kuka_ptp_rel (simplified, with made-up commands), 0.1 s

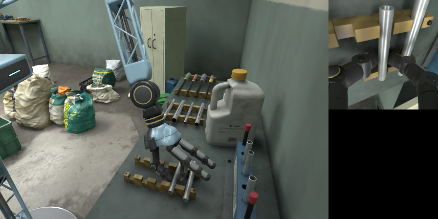R joints -36 61 -31 116 -155 3 -163, 695 -9 859, 33 -38 -87, 87 -25 44, 11, tips 0 -19 175, 30 120 161, 0 15 177, -30 115 165. Torso joints 652. Camera 677 -473 1364, -3 87 -49, 100 3 0

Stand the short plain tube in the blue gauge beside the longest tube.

PTP_REL {A1 -0.32, A2 -0.03, A3 -0.17, A4 -0.06, A5 0.11, A6 -0.25, A7 0.09}
GRIP(0.0)
SET_thumb({thumb_x 0.0, thumb_y -2.5, thumb_z 1.1})
SET_middle({middle_x 0.0, middle_y 3.4, middle_z 1.6})
